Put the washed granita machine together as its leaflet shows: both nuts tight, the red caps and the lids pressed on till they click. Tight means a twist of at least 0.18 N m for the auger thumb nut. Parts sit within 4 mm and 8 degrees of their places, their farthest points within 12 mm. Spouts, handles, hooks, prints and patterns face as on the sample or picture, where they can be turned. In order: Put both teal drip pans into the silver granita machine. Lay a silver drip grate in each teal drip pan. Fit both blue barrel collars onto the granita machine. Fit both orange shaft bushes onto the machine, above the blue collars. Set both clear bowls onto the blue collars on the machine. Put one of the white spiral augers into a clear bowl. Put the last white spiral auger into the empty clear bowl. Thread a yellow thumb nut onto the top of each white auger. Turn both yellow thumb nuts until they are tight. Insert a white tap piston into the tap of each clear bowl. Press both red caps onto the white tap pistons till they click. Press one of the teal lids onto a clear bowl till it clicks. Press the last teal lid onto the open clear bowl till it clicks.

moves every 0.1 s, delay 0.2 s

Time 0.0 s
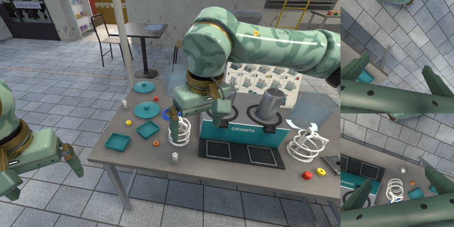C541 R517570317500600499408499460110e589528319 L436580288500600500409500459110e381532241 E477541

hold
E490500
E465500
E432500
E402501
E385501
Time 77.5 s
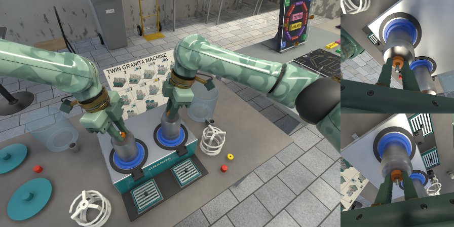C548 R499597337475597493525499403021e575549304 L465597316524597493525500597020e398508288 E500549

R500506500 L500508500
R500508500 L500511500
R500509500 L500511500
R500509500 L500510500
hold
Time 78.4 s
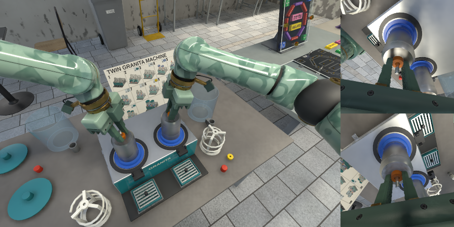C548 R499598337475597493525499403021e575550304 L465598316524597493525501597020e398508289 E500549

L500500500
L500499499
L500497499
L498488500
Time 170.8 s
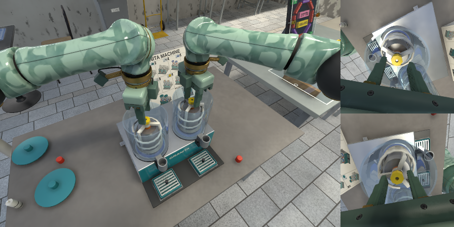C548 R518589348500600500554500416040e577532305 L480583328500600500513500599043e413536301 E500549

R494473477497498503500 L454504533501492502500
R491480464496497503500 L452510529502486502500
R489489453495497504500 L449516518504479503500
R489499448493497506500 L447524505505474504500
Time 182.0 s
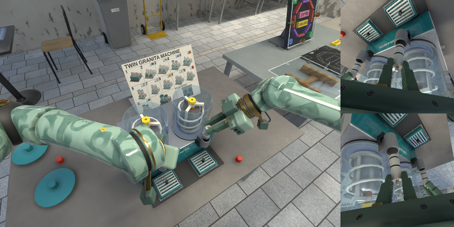C548 R530602327431572500500500400018e620559275 L494604306512588546403500526018e418561297 E500549

R500508500 L500507500
R500509499 L500508499
R500517499 L500516499
R500526500 L500525500
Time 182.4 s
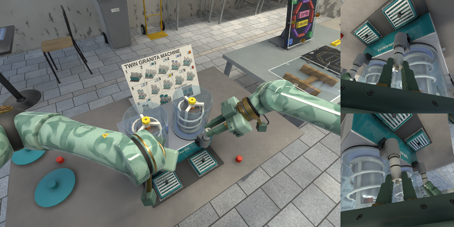C548 R530606327431572500500500400018e619560274 L494607306512588546403500526018e417563296 E500549

R500523500 L500522500
R500513499 L499513500499500500500
R500505499 L499506500
R500505499500501499500
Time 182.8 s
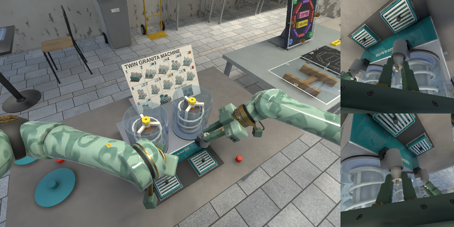C548 R530614327431572500500500400018e618564274 L494615306512588547403500526018e417568294 E500549

hold
hold
R500502499 L500502499
R500500499500500500518 L500500499500500500519
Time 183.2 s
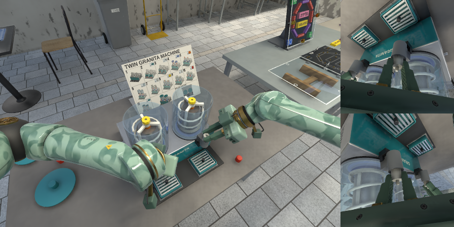C548 R530614327431572501499501400018e618564274 L494615306513588547403500526018e417568294 E500549

hold
hold
hold
R500499500 L500497499
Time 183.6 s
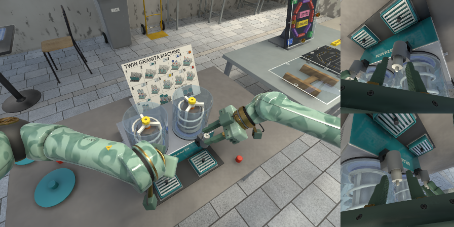C548 R530614327430572501499501400036e618564273 L494615306513588547403500526037e417568294 E500549

L499488497
R501498500 L497479495500500500510
R507491499 L491476493
R514483499500500500510 L482481492500499500500
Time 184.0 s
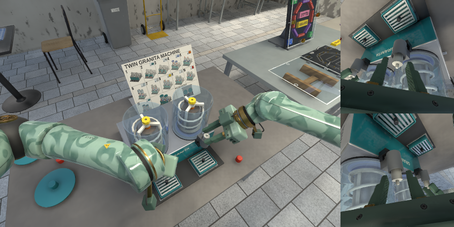C548 R530613327431572501499501400036e618564273 L494610305513587547403500526043e417566295 E500549

R520477499500501499500 L470496494499497500500
R526477498499502498500 L460513497499496500500
R534488496498505497500 L456524499499494501500
R543501495498508495500 L455527500499493501500
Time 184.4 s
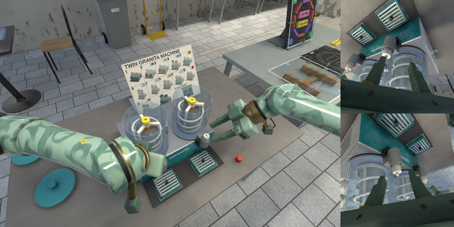C548 R539605326432573502498501400046e623558270 L482608302511588546403501523047e405563291 E500549

R546515495498510494500 L455526500500493501500
R545524496497511493500 L454524501500492500500
R544530496497513493500 L451521501499491500500
R543532496498513492500 L449516502499491501500
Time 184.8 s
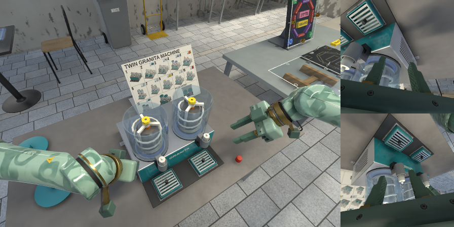C548 R558610325439578509483498401046e631554260 L462619303506588547401500512047e387565276 E500549

R540532495499513493500e507494485 L449510502500491501500
R536533495499512494500 L449505503500491500500
R528533496499510495500 L448503504500491500500
R519534498499508496500 L447503505500490501500
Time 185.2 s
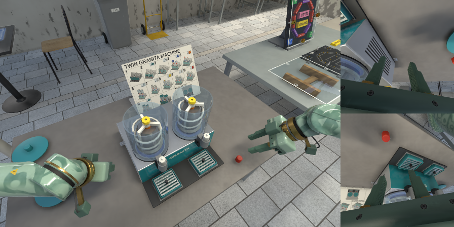C548 R575625324449584518464498407046e634552253 L440625303499589546400500498047e373558260 E500549

R509531501500506497500 L447504507500490501500
R500527503500505498500 L448505508501491500500
R496522504 L449507508501491500500
R494517503500501499500 L450508510501492501500
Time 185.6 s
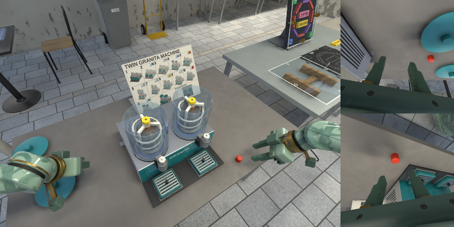C548 R580638324455587522455499411046e632557253 L417626306492589546401500484047e366548246 E500549

R496510502 L452509512500493501500
L453510513500493500500
L459512514501494500500
L465515514501495501500
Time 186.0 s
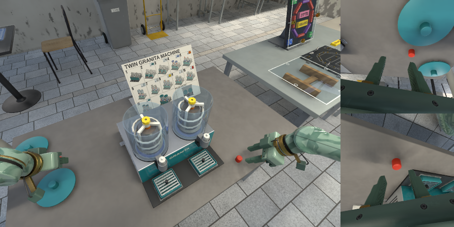C548 R578643325456587522454499411046e630560255 L396630311487588545404500473047e364544239 E500549

L476518514501497501500
L485521513501498500500
L492521510e504508514
L496517508500499500500
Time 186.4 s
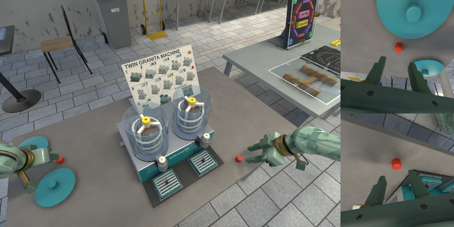C548 R578643325456587522454499411046e631560255 L385638317484588546405500468047e365547242 E500549

L499508505
L500503500
L500500499
hold
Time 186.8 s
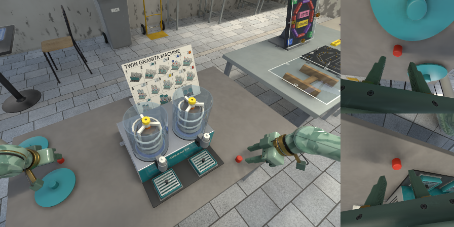C548 R578643325456587522454499411046e631560255 L383643319484588545406500467047e366549246 E500549

R499501500 L500501501
R496510502 L499509504
R492519503 L498518508
R491523504 L497523510
R491522505 L497522511
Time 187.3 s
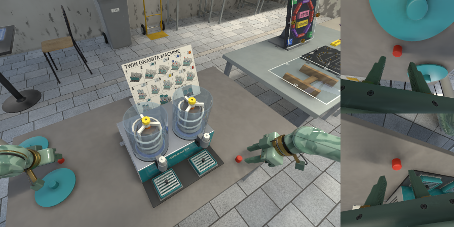C548 R576648326456587522454499411046e629563257 L383647321484588545406500467047e367551249 E500549

R492518504 L498518508
R494514503 L498514506
R497508501 L499509503
R498504500 L499504501
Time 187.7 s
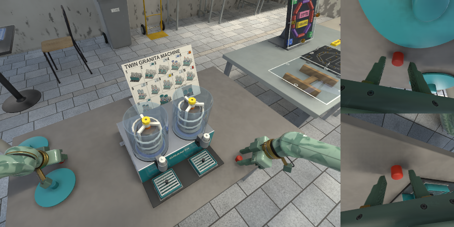C548 R573655327456587522454499411046e624569260 L382655325484588545406500467047e370557253 E500549

L500501501
R500500500
hold
R500500500500500500460 L500499499500500500460
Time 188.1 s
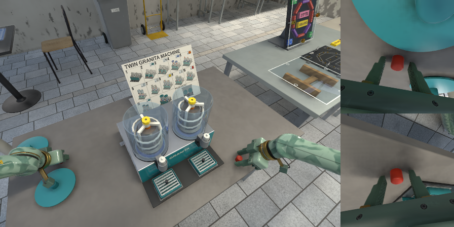C548 R573657327456587522454499411046e624569260 L382657326484588545406500467047e371558254 E500549

R500500500500500500460 L500499499500500500460
R500499500500500500475 L500500500500500500460
L500500500500500500490
L500500500500500500490
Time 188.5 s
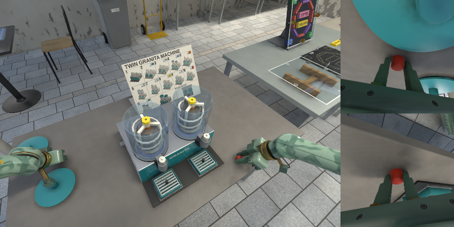C548 R573657328456587522454499411023e624569260 L382657326484588545406500467023e371558254 E500549

L500500500500500500490
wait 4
R500489499 L500489500
R499478499 L501477500
R498468499 L506468501500501500500
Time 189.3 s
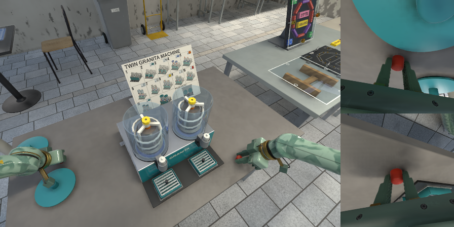C548 R573655327456587522454499411023e625568260 L382655326484588545406500467023e370557253 E500549

R495461498 L513463503
R491456496 L520461505500503500500
R487454494500501500500e511477496 L525460506500505500500
R483454492e509478497 L528460507500506500500
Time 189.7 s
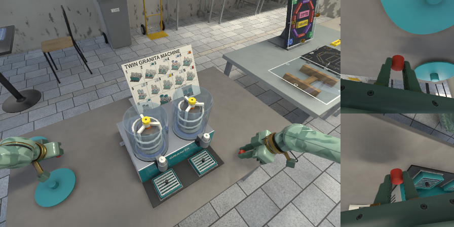C548 R570637326456587522454499411023e629560258 L388638327485588546405500470023e368550250 E500549

R480454492500501501500 L531460508500507500500
R478454494499501501500 L533460508500508500500
R476456497499501500500 L534460508500509500500
R473457501500501500500 L534460508500510500500
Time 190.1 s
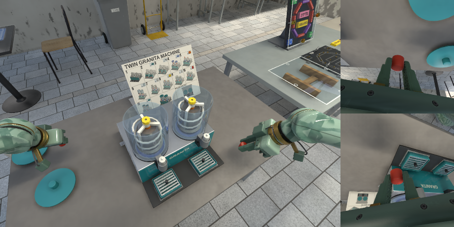C548 R562619323456587523452499412023e632552257 L400622330490588547402500479023e367546251 E500549

R471459503500501501500 L534461507500510500500e503490513
R466464505500501501500 L536461506500510500500
R461471506500501500500 L537462503499511500500
R458480507500501500500 L537464500499511499500
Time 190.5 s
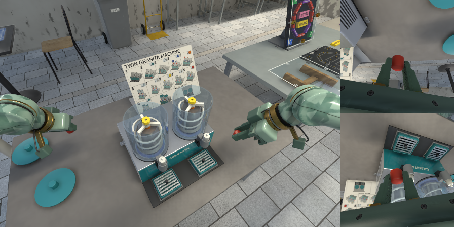C548 R548600324457587523451499413023e629550264 L417603333497588548400499496023e368542256 E500549

R459489507 L538464497500511499500
R468503505 L539464493500511500500
R480515503 L540467488500512500500
R491520501 L541471483500512500500
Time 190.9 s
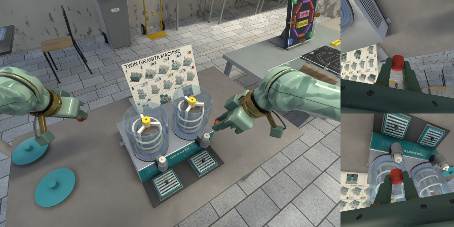C548 R533597327457587523450499413023e620552277 L432590332505588548401500511023e371539263 E500549

R497518500 L542475478500511500500
R500511499500501500500 L543480476500510500500
L544484476500510499500
L546488476499510499500
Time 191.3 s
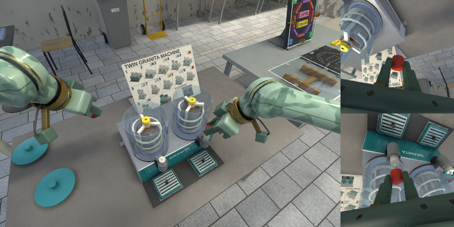C548 R531604327457587523450498413023e618556278 L450579323512588546404499527023e376535272 E500549

L548492477499510500500
L549497478500509500500
L549499478500508499500
L548502479500507499500
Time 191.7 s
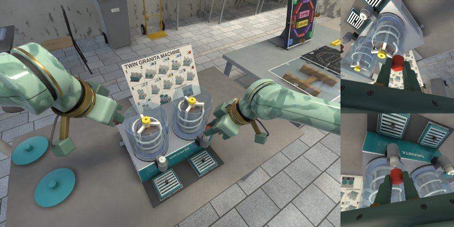C548 R531604327457587523450498414023e618556278 L473575312519588544409499542023e389531286 E500549

L546508480500506500500
L541518484
L534528489500502499500
L519536495
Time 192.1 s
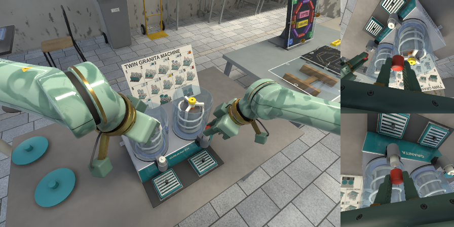C548 R531604327457587523450498414023e618556278 L490579306522588542412499548023e408530299 E500549

L505540501
L498538503
L498534502
L499528500
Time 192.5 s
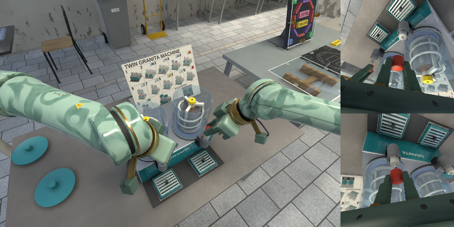C548 R531604327457587523450498414023e618556278 L495595305523588542413500549023e413543300 E500549

L499520499
L499511500
hold
hold
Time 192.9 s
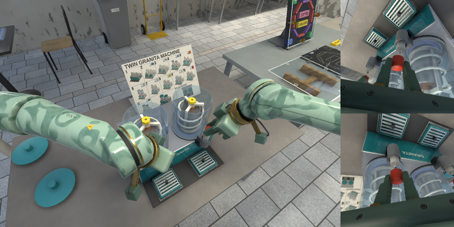C548 R531604327457587523450498414023e618556278 L495605306523588542413500549023e413551299 E500549

hold
R500504500 L499503500
R500509500e500501500 L499506500
R500509500 L499507500
R500507500 L499507499
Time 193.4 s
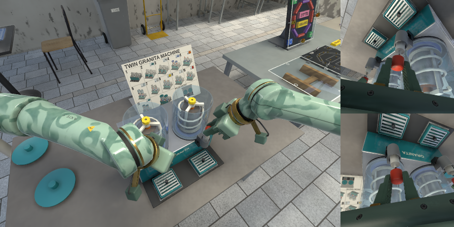C548 R531606327457587523450498414023e618556278 L495606306523588542413499549023e412552298 E500549

R500505500 L500506499
R500503500 L500505499
hold
hold
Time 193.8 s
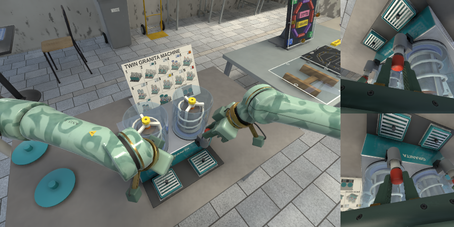C548 R531609327457587523450498414023e618557278 L495609306523588542413499549023e412554298 E500549

R500500499
hold
L500500499
R500501500 L500502499
R500504500 L500505499
R500507499500500499500 L500506499499500501500
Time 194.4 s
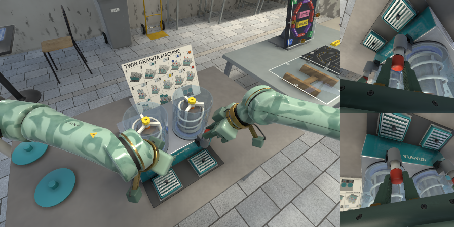C548 R531609327457587523450498414023e618557278 L494609306523588542413499549023e412554298 E500549

R500510499499500498500 L500508499498500501500
R500513499 L500511499
R500517500498500498500 L500513499497500501500
R500518500 L500515499
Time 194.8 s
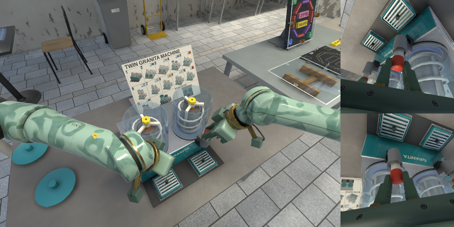C548 R531610328458587524450499414023e617558278 L495610307523587543413499549023e412555298 E500549

R500520500497500497500 L500516499
R500521500 L499517499496500501500
hold
hold
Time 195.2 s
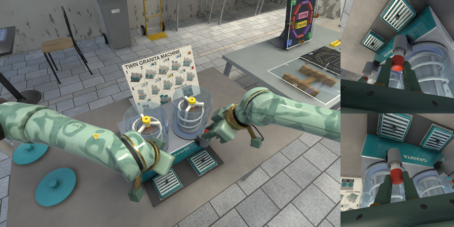C548 R531610329458587525449500414023e617558279 L495610307523587543413498549023e412555299 E500549

R501513500497500499500 L500511499
R501506500498500500500 L500506499497500501500
R500501500 L500501499498500500500
R500497499499500500500 L499497499499500500500
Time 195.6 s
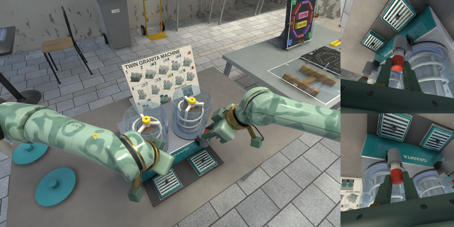C548 R531610328457587524449499414023e618558278 L495610307523588543413499549023e412555298 E500549

R500496499 L499496499
hold
hold
hold
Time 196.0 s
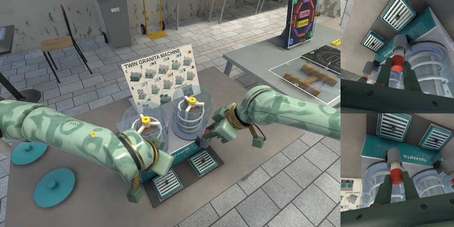C548 R531609327457587523449498414023e618557277 L494609306523588542413499549023e412554298 E500549

R500503500 L500504499
R500507500500500499518 L500507499499500500518
L500505499
R500503499
